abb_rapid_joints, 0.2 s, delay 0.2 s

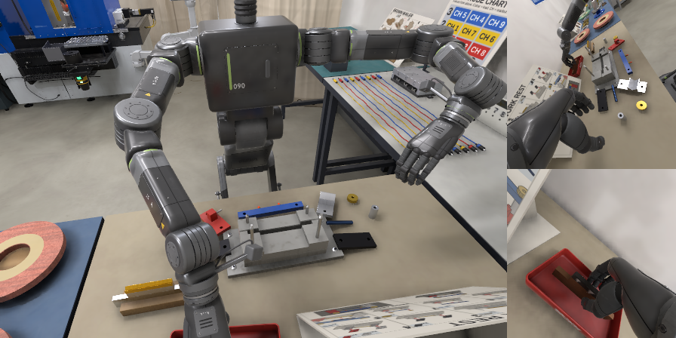R joints 84 16 -108 41 82 -38 33, 705 -167 52, 0 2 -100, 100 6 0, 27, tips 15 25 124, 21 67 126, 5 67 125, -13 68 121, -28 68 109. L joints 98 74 -99 95 123 -65 -56, 433 340 187, 0 -1 -100, -34 94 -1, 57, tips 15 -11 125, 21 -83 126, 4 -83 126, -13 -83 122, -28 -85 110. Torso joints 377. Base. Camera 895 -127 638, -77 11 -63, 17 98 -3
T_ROB_R: MoveAbsJ [83.7,16.0,-108.2,41.2,82.0,-38.2,32.8], vmax, fine, tool0;
T_ROB_R: g_MoveTo 26.7;
T_ROB_R: Set_thumb [15.2,25.2,124.5];
T_ROB_R: Set_index [20.8,67.2,125.6];
T_ROB_R: Set_middle [4.5,66.7,125.1];
T_ROB_R: Set_ring [-12.9,67.8,121.4];
T_ROB_R: Set_little [-27.9,68.1,109.4];
T_ROB_L: MoveAbsJ [98.2,73.8,-99.1,94.9,122.5,-65.4,-56.0], vmax, fine, tool0;
T_ROB_L: g_MoveTo 56.8;
T_ROB_L: Set_thumb [14.9,-10.9,124.6];
T_ROB_L: Set_index [21.0,-82.6,125.7];
T_ROB_L: Set_middle [3.8,-82.8,125.8];
T_ROB_L: Set_ring [-12.7,-83.1,121.8];
T_ROB_L: Set_little [-27.6,-84.7,109.5];
Set_torso [376.6];
Set_base [0.0,0.0,0.0];

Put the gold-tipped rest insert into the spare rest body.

T_ROB_R: MoveAbsJ [85.3,17.5,-108.2,44.1,81.3,-39.3,34.1], vmax, fine, tool0;
T_ROB_R: g_MoveTo 25.9;
T_ROB_R: Set_thumb [15.3,25.4,124.5];
T_ROB_R: Set_index [20.8,67.4,125.6];
T_ROB_R: Set_middle [4.6,66.8,125.0];
T_ROB_R: Set_ring [-12.9,67.9,121.3];
T_ROB_R: Set_little [-28.0,69.0,109.4];
T_ROB_L: MoveAbsJ [98.2,73.8,-99.1,95.0,122.5,-65.4,-55.9], vmax, fine, tool0;
T_ROB_L: Set_thumb [15.1,-10.4,124.7];
T_ROB_L: Set_index [21.0,-82.5,125.7];
T_ROB_L: Set_ring [-12.6,-82.9,121.8];
T_ROB_L: Set_little [-27.5,-84.7,109.5];
